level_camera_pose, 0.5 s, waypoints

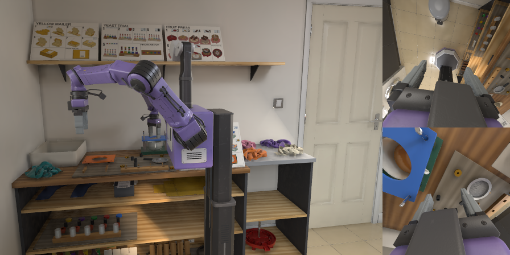R -259 410 1982, 0 100 1, 74 0 -67, 70. L -448 209 1158, 0 100 0, -18 0 98, 94. Base. Camera 1417, 0 17 98, 100 0 0
R435603746500600501574500433070 L388552540500600500482500598094 B500500500

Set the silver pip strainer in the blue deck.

R428615723500600500520500402070
